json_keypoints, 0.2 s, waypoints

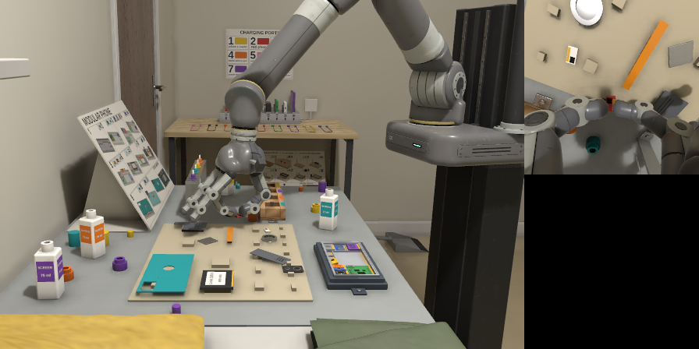R 621 68 37, 8 1 -100, 99 15 8, 5, tips 0 -16 158, 30 118 163, 0 12 160, -30 120 161. Camera 914 1213 407, -29 -93 -23, -96 29 2
{"arm": {"points": [612.0, 66.9, 156.7, 608.7, 66.4, 36.1, 633.3, 70.3, 38.0], "thumb": [0.0, -16.2, 157.9], "index": [30.3, 118.4, 162.5], "middle": [0.0, 12.0, 159.9], "ring": [-30.3, 120.1, 161.2]}}

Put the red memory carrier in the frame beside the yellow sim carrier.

{"arm": {"points": [608.8, 73.5, 158.0, 606.5, 73.0, 37.5, 628.9, 78.3, 39.3], "thumb": [0.0, -15.3, 156.9], "index": [30.3, 119.5, 161.1], "middle": [0.0, 11.0, 158.8], "ring": [-30.3, 121.0, 159.9]}}
